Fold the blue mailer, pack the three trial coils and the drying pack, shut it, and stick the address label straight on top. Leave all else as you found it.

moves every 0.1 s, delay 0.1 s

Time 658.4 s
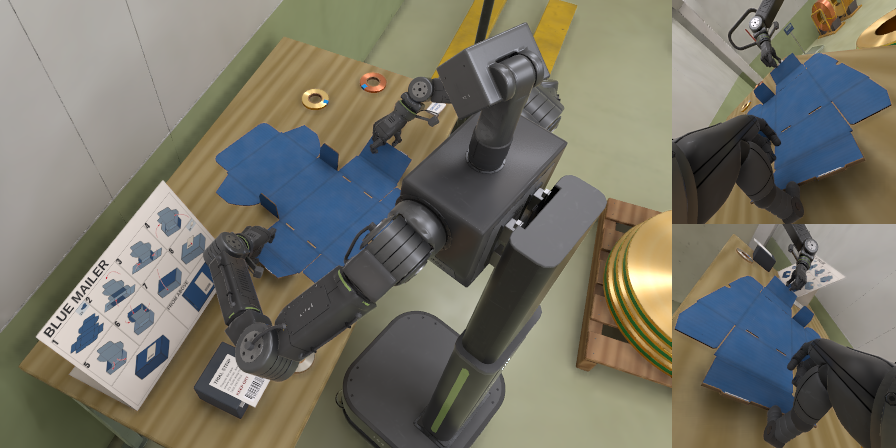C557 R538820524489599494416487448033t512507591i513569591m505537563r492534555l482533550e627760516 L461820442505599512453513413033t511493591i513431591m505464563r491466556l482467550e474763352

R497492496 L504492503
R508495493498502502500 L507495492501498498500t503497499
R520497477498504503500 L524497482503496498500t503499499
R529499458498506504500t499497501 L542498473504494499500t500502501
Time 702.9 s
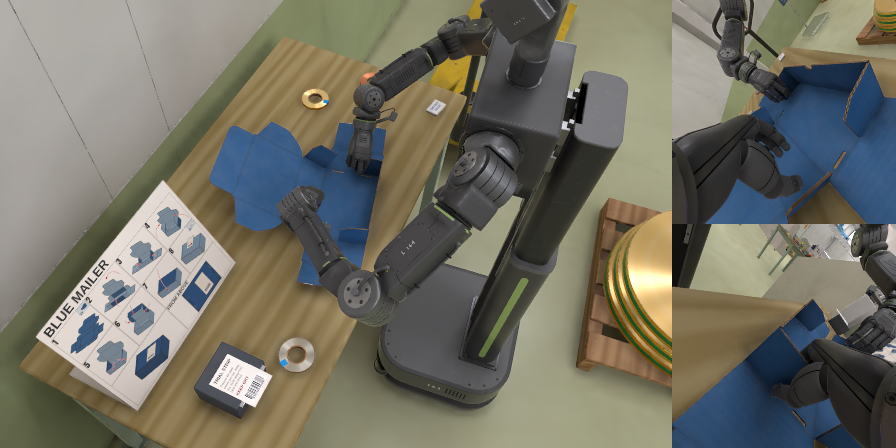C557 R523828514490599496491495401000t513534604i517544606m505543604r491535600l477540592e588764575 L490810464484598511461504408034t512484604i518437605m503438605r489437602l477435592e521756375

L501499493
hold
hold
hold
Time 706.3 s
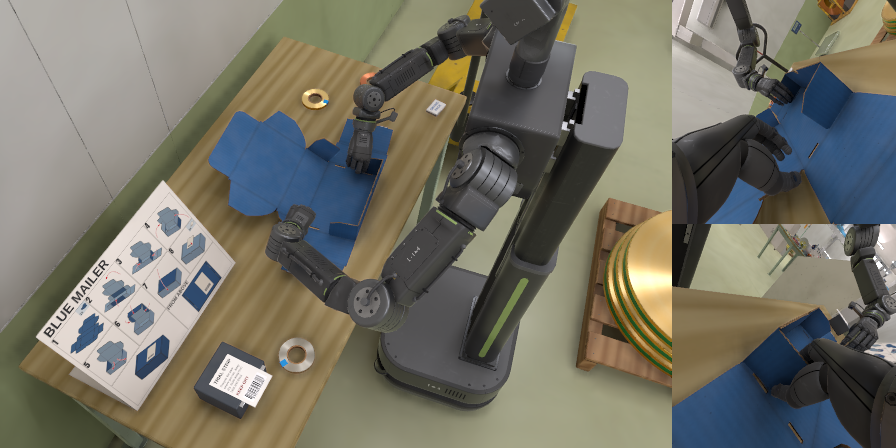C557 R523828514489599496491495401000t513534604i520544606m503543604r490535601l477540592e587764575 L484819459488593535453526416026t512481605i518442605m503442605r489441602l477440592e526761375

L506482497t500511500
L504481496500501500500t500504500l500495500
L499484494503505501500t500499500
L494489492506508501500
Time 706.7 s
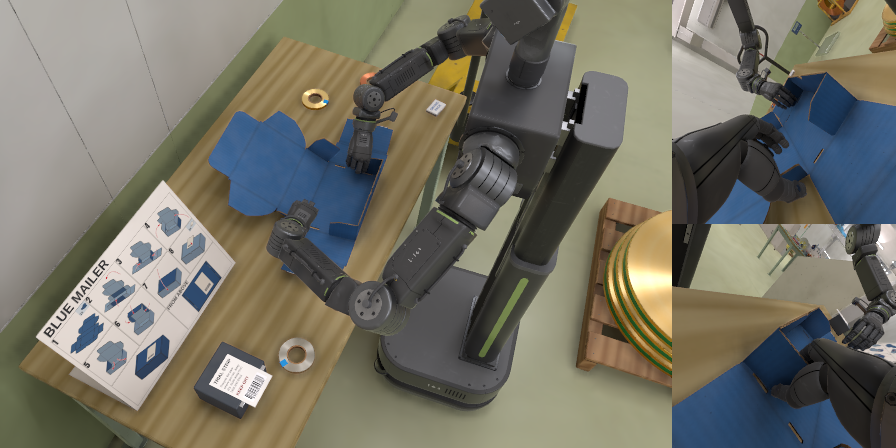C557 R523828514489599496491495401000t513534604i520544606m503543604r490535601l477540592e588764575 L485813458488593535452525416048t512492605i518432605m503431606r489431602l477430592e526759372

L494495494506507501500
L497498497
L500499499
Rt499523489i496484492
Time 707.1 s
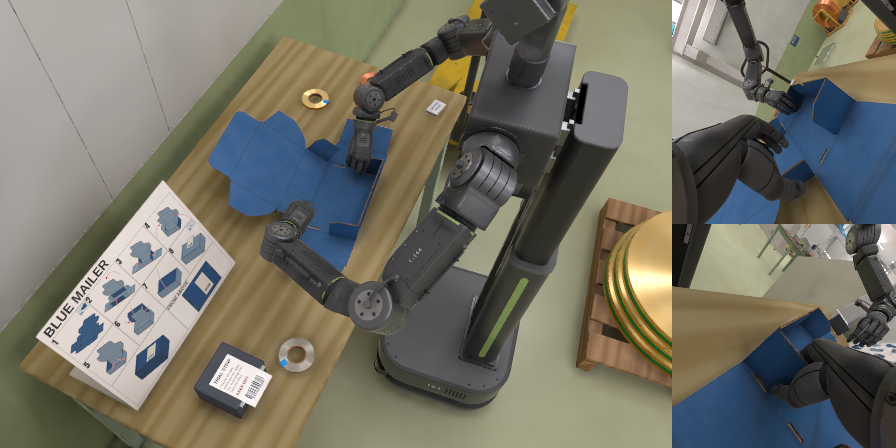C557 R523828514490599496491495401000t513534604i520544606m503543604r490535601l477540592e588764575 L483811456489590541446530421046t512490605i518431605m503431605r489431602l477429592e526759373

hold
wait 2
L499506507498500501500t500494500i500506500m500506500r500506500l500505500
L498511513497500501500t500489500i500511500m500512500r500511500l500510500
L496516516t500488500i500512500m500512500r500511500l500511500
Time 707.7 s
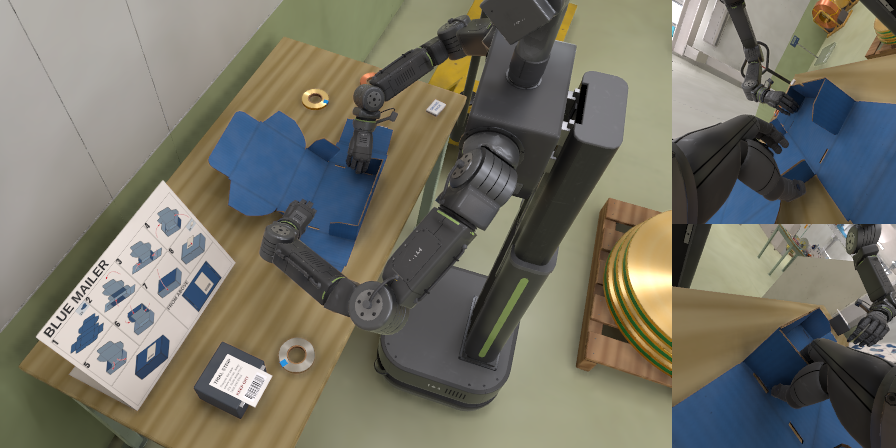C557 R523828514489599496491495401000t513534604i518544606m503543604r490535601l477540592e588764575 L483812457489591540446529421041t512487605i518435605m503434606r489434602l477432592e525760375

L496517515t501494499i500503499m500502499r500506500l500506500
L496515512t502482495i500509498m500504498r500503500l500504500
L497512509t500498500i500502500m500502500e495504512
L498507505t501490497i500506499m500505499
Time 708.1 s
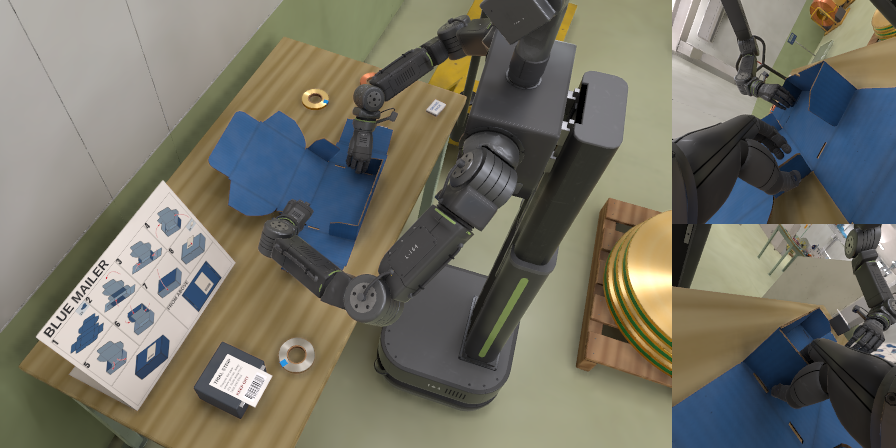C557 R523828514490599496491495401000t513534604i518544606m503543604r490535601l477540592e588764575 L482818462489591539446527421016t514472603i518445604m503443604r489443602l476441592e523763380

Lt499506502i500498501m500500501
Lm500500501
Lm500499501
hold
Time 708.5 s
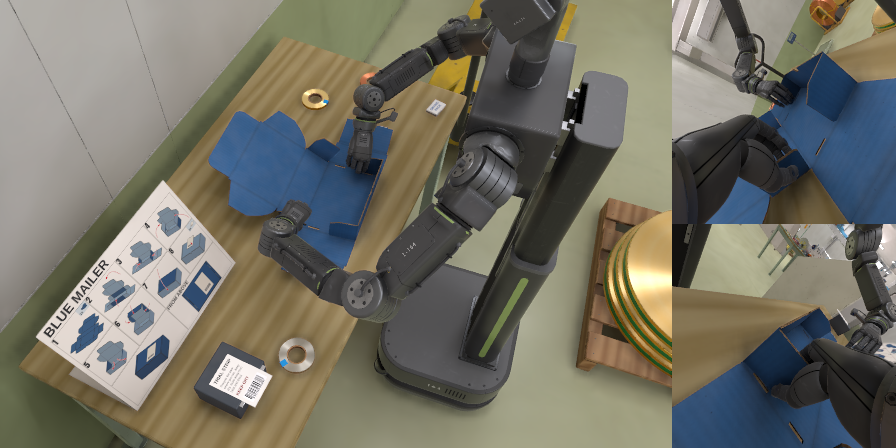C557 R523828514490599496491495401000t513534604i518544606m503543604r490535601l477540592e588764575 L481819463489591539446527420018t513475604i518445605m503444605r489444602l476442592e523763381

L501499500t500498500i500503500m500503500r500503500l500504500
L501498500499500501500t500495500i500505500m500506500r500506500l500506500
L500497501i500505500l501506500
Lt500496500i500505500m500506500r500506500l501506500
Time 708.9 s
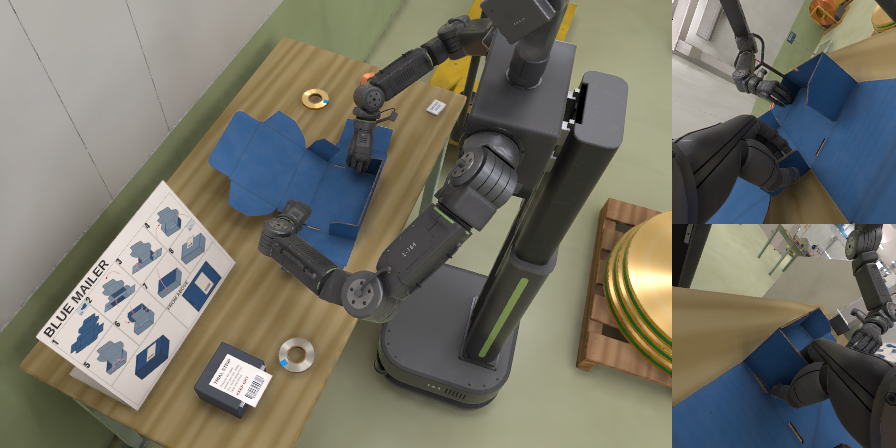C557 R523828514490599496491495401000t513534604i518544606m503543604r490535601l477540592e588764575 L481819463488592538446526420011t513473604i518449605m503449606r489448602l477447592e523763381

Ri497483492m501489493 L500497500t500496500i500505500m500506500r500506500l500506500
L501498500t500496500i500505500m500506500r500506500l500506500
L502498501498499501500t500496500i500506500m500506500r500506500l500506500
L504498504496498504500t500496500i500505500
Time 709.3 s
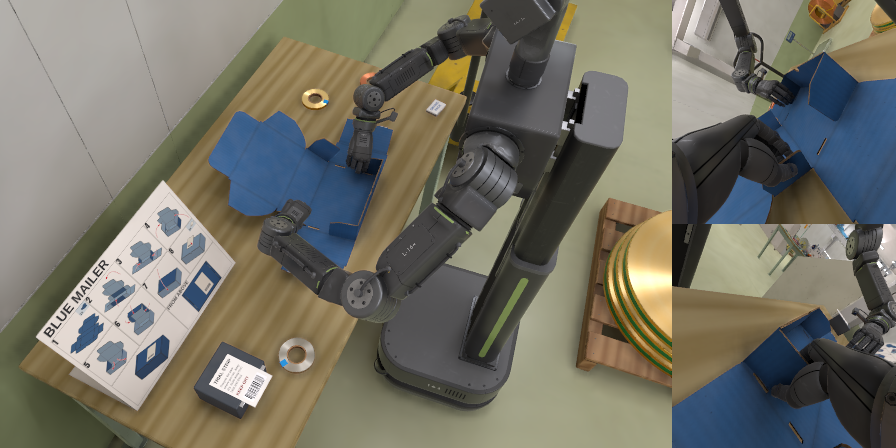C557 R523828514490599496491495401000t513534604i519544606m503543604r490535601l477540592e588764575 L481818463488592538446526420002t513469605i518454606m503455606r489455603l477454592e523762380

L507497508492497506500t500496499i500503499m500502499r500505500l500505499
L509497510490496509500t502485494i499507496m500503497
L511498511489495510500t503476488i499511494m501506496
L512499510491495512500t503474486i499512493r501505498
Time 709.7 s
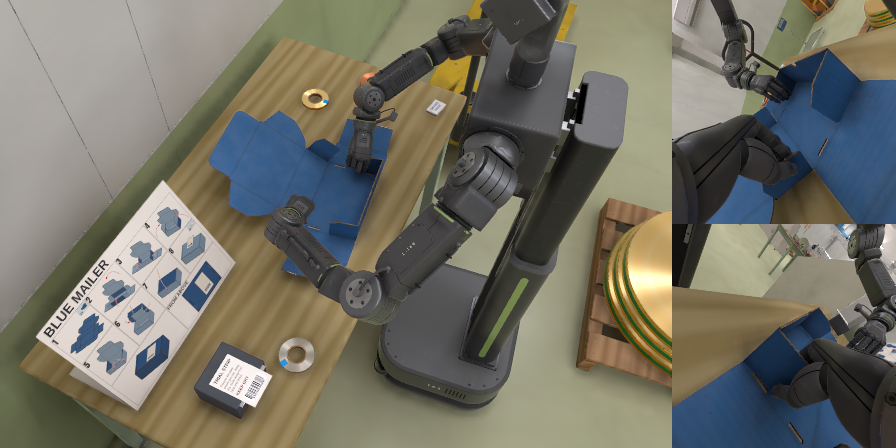C557 R523828514490599496491495401000t513534604i519544606m503543604r490535601l477540592e588764575 L483818465480594529447514416000t513468604i518456606m503457605r489459603l476459591e522761379

R502502500 L512501509493496513500t503475488i499515493m501507497r502506497l500501500
L513503506496497514500
L513505503499498514500
L513506501501498514500
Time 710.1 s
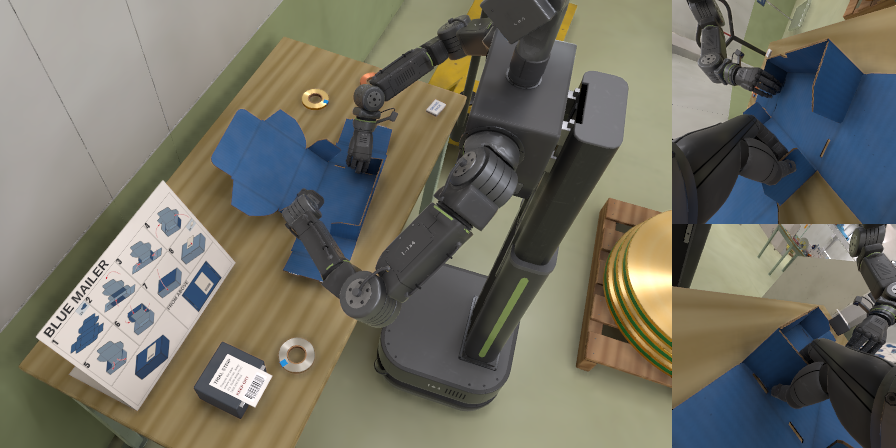C557 R523828514489599496491495401000t513534604i519543606m503543604r490535601l477540592e588764575 L486818468462591520451498413000t513466604i514456605m504457605r490460603l476460591e523759377

Rt500522489m501488492r500498499 L512507499502499513500
L509506499502499509500
hold
hold
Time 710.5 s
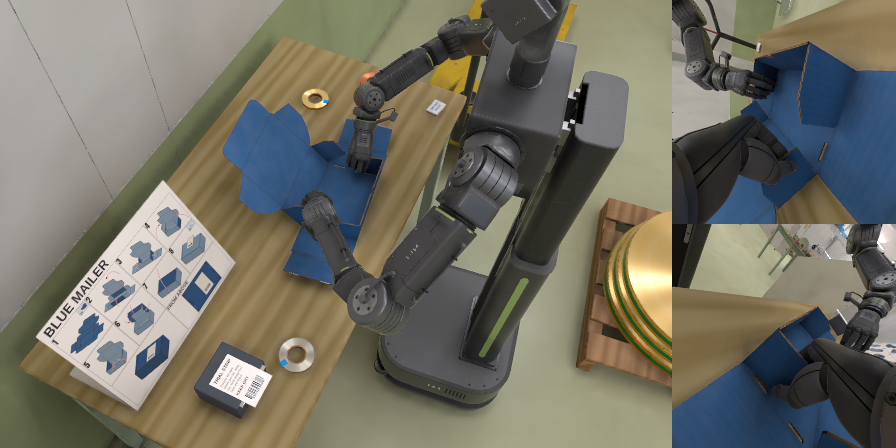C557 R523828514489599496491495401000t513533604i519543606m504543603r490534600l477540592e587764575 L489819468451585521452494412000t513466604i514456605m504457605r490460603l476460591e526760374

hold
Lt502477489i502516493r501504498
L501503499500499500500
R502503501 L505506498500498504500
L510510496500497509500t501476488i498514493r500503498
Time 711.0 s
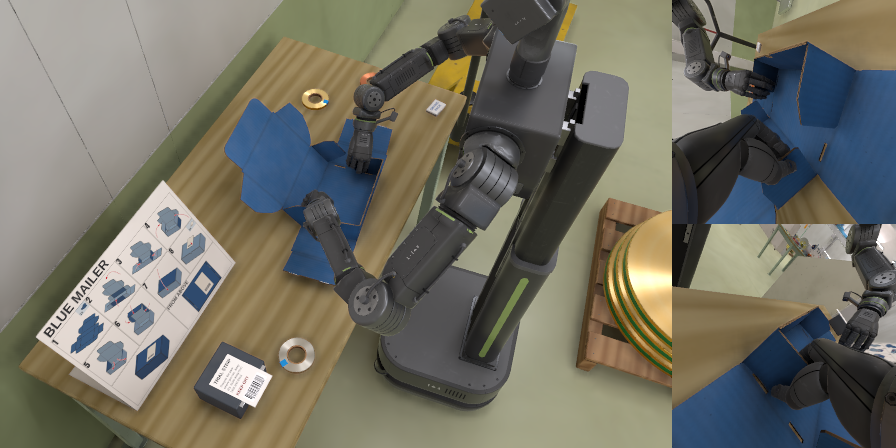C557 R523828514489599496491495401000t513533604i519543606m504543603r490534600l477540592e587764575 L489819468451584521453494412000t514466604i519456606m504458605r490460602l476460591e527760373

R502503502 L514513496500497511500
R502503502i497483491m500489493 L515514495500497511500
R502503503 L513515496499497508500
L512515496497496505500
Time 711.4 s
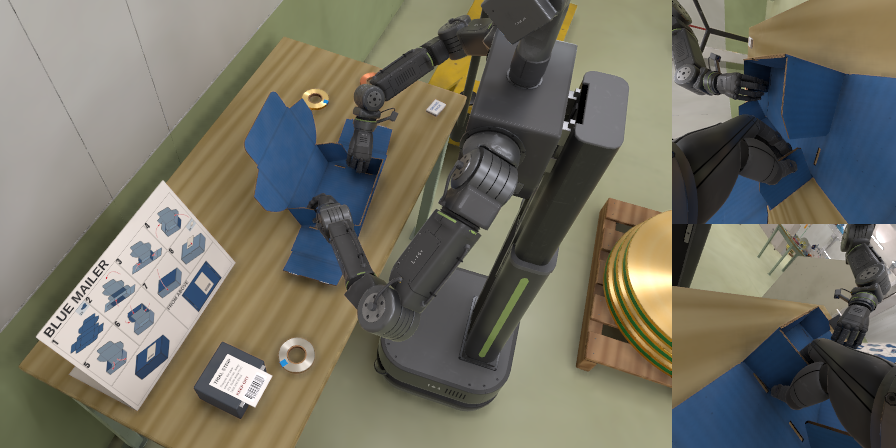C557 R523829515489599496491495401000t513533604i518543606m504542603r490534600l477540592e588764575 L493822467440577520457489411000t514466604i520455606m504458605r489460602l476460591e533764371

R502503502 L510515497
R502503502 L509514497497497501500
R503503502 L506512497
R503503502 L505510497
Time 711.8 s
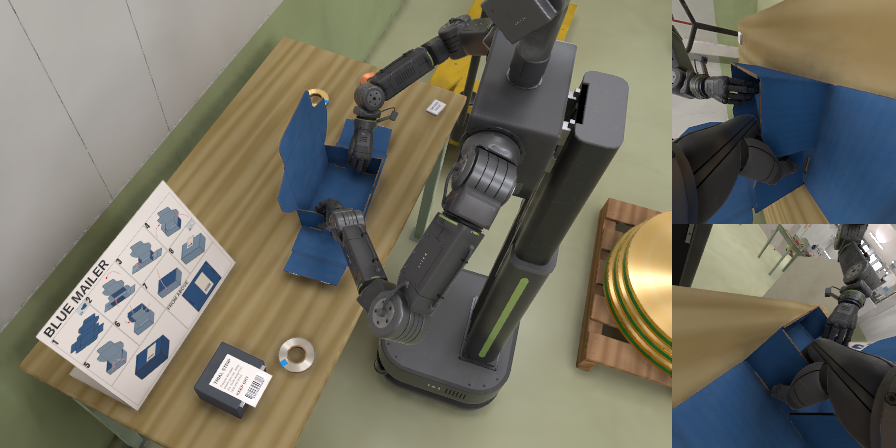C557 R523829515489599496491495401000t513534604i517544606m504542603r490534600l477540592e588764576 L496826466436575516460485409000t514466604i520455606m504458605r489461601l476460591e537768372

hold
L503506498
hold
hold
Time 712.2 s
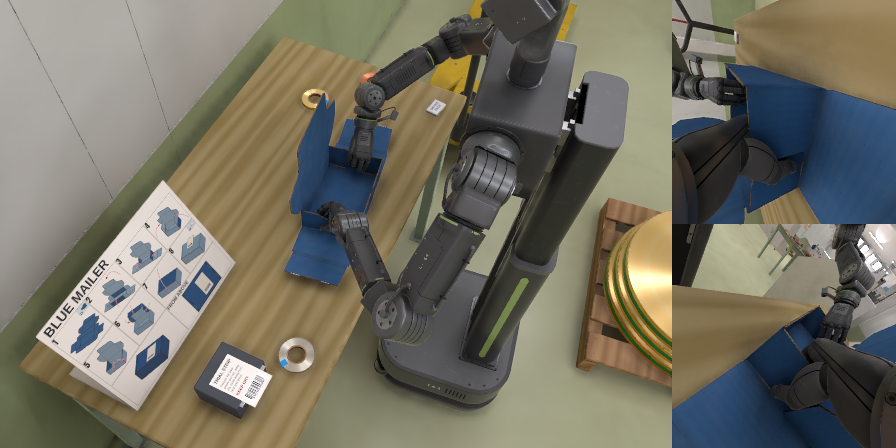C557 R523829516489599496491495401000t513534604i517544606m504542603r490534600l477540592e588764576 L497828465436575515461485409000t514466604i520455606m504458605r489461601l476460591e538768372

hold
R502502500t500517493i500486494m500492495 L501504499t500475487i496516492
R502501500t500506498i500495498m500497498 Lt501474486i496517492
R501500500t500499500i501501500m500501500r500501500 L502505499
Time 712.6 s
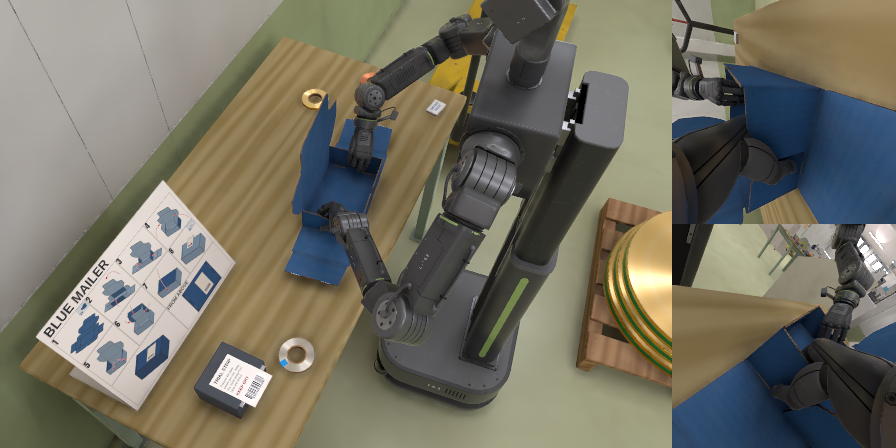C557 R524829516490599496491495401000t513534604i514544605m502542603r490534600l477540592e588764576 L497828465436575515461485409000t514466604i520455606m504458605r489461601l476460591e538768372

R501498500t500499500r500502500l500502500 L502505498
R501495500t500498500i501502500m500502500r499503500l500503500 Li497518491
R502489499t500498500i500502500m500502500r499503500l500503500
R502474499t499494500i500507500m501506501r499507501l500506500 L501504498499500499500
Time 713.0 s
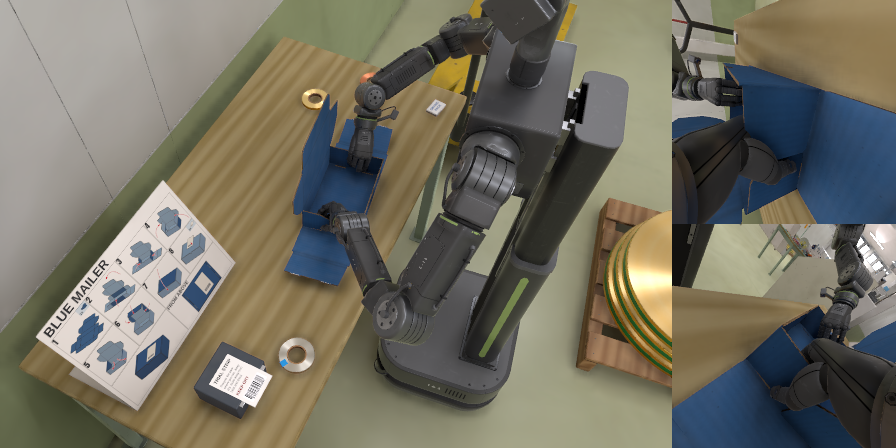C557 R524828516489599496491495401002t514531604i517547606m503544604r490536600l477542592e589763576 L498828465436575515461485409000t513466604i519455606m504458605r489461601l476460591e538769372

R504459499t499489500i500512499m501512501r499517502l500517500
R505448502t499485500i501516499m501516501r499524503l500521500
R507447508500501499500t500482500i501517500m500518501r498526501l500520500
R508461529502504499500t500481500i501518500m500516501r501519501l499517500
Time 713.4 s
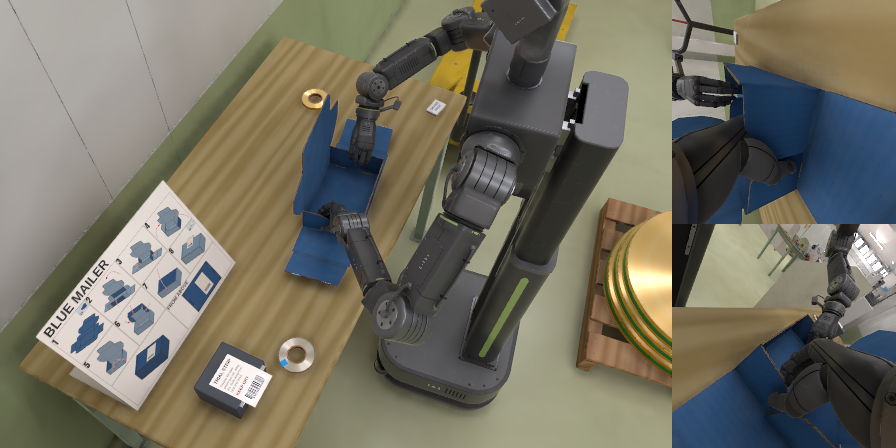C557 R525814516489599496491495401028t513519604i517560605m504558605r488556602l476560592e590757581 L498828465436575515460485409000t513466604i519455606m504458605r489461601l476460591e538768372

R508478551503508498500t500481500i500518500m500519500r501518500l500518497
R509493569504511498500t500485500i500514500m500516500r502517500l501514496
R509500576505512498500t500492500l501509496
R509502578505512498500t500497500
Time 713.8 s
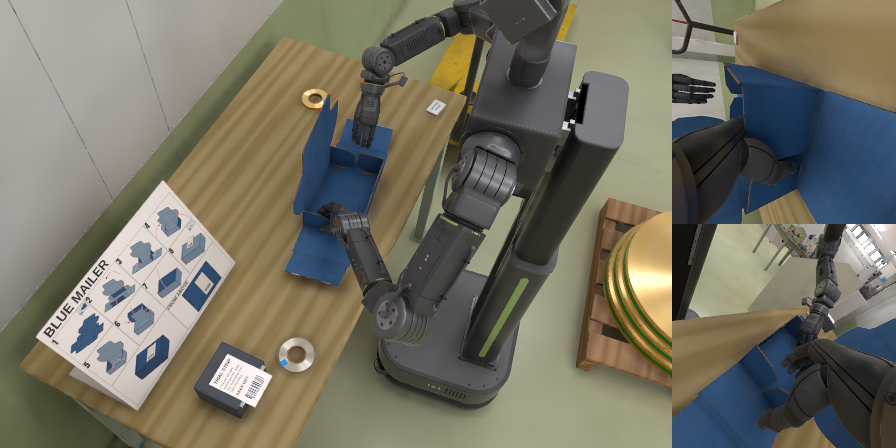C557 R528807533491600500482499402071t513497604i518582605m504580606r489580603l476581589e600748588 L498828465436575515460485409000t513466604i519455606m504458605r489461601l476460591e538768372

R509503577506511498500m500502500e524475511
R509509570505510498500
R508516560504508498500
R508525544503505499500
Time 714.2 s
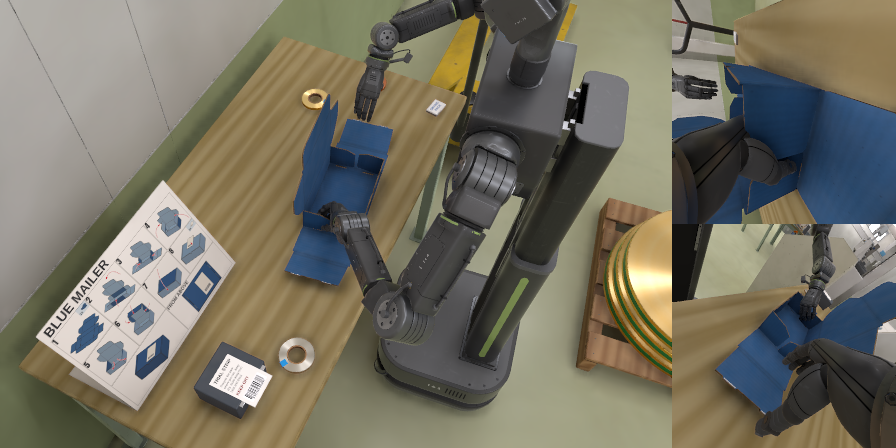C557 R530809559493600507469505405075t513496604i518583605m504583606r490583602l477582589e607742591 L498828465436575515461485409000t513466604i519455606m504458605r489461601l476460591e538769372

R507529530
R505523515
R502512506 Li497519490r501501500
hold
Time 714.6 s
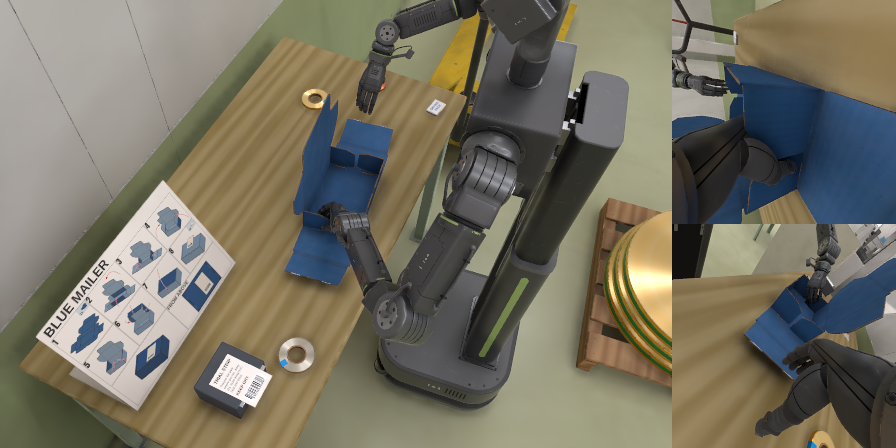C557 R532817570494599509466506406075t513496604i518583605m504583606r490583602l477582589e608744590 L498828465436575515461485409000t513466604i519455606m504458605r489461601l476460591e538769372

hold
hold
hold
R501507499
R501514499 L500504498500500501500
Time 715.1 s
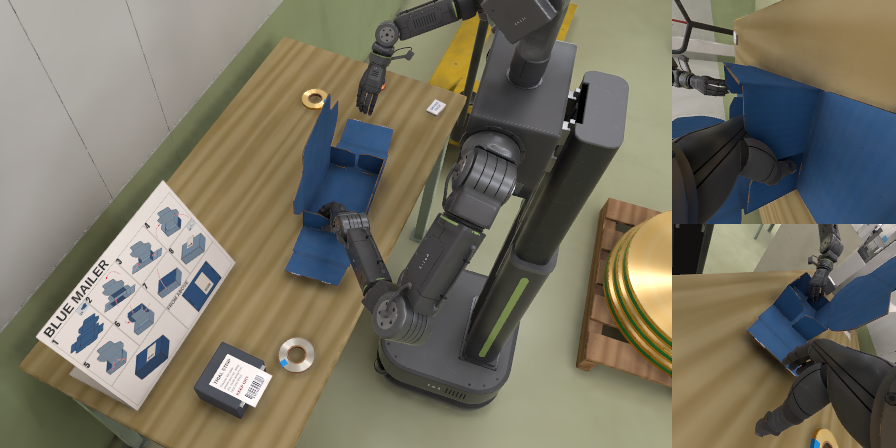C557 R532818570494599509467507406075t513496604i518583605m504583606r490583602l477582589e608744590 L498828465436575515460485409000t513466604i518455606m504458605r490460602l476460591e538769372

R502520499 L500503498500500502500
R502521499 L500503498500500502500
R502522499 L500503498500500502500
R502521498 L500503498500500502500
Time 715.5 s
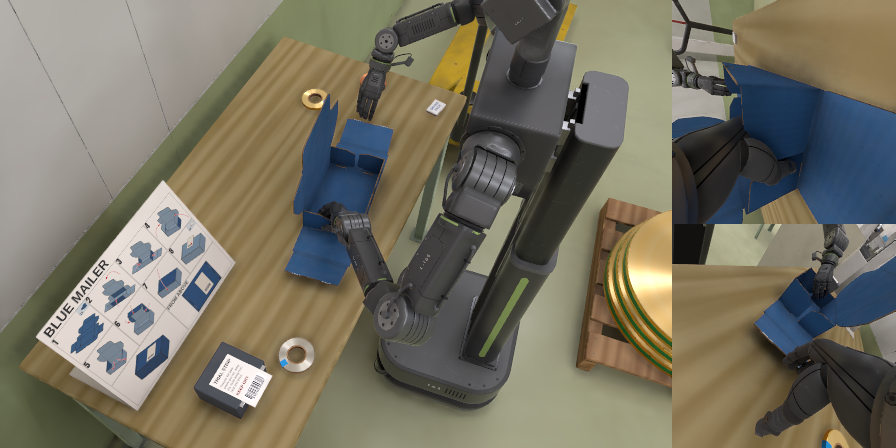C557 R533826570494599509467507406075t513496604i518583605m504583606r490583602l477582589e606747588 L498828465435574516461484409000t513466604i518455606m504458605r490460602l476460591e539769371

R500513497499500501500
R499504494498500501500
R498489491494499503500
R497477487491499505500
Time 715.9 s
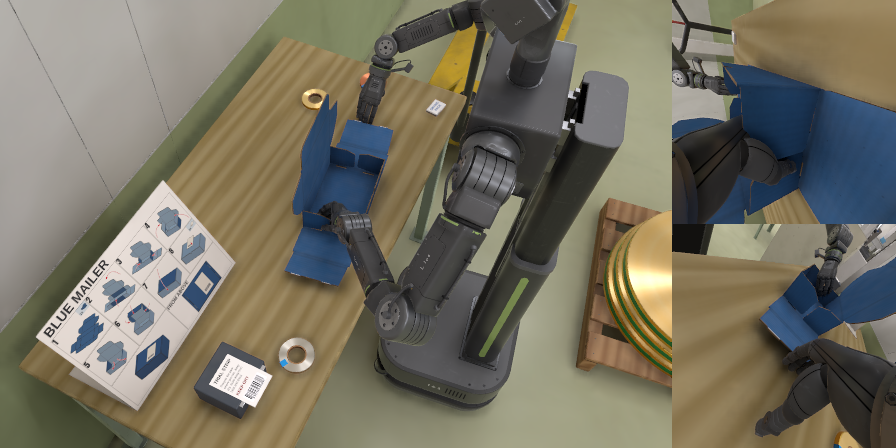C557 R533828568493600506467504406074t513496604i518583605m504581606r490583602l477582589e606749587 L498828465434573516461484409000t513466604i518455606m504458605r490460602l476460591e539769371

R495468481488499507500m500503499
R492464476486498508500m500503499
R490465468484498509500m499503499
R488467463484498509500e501499500
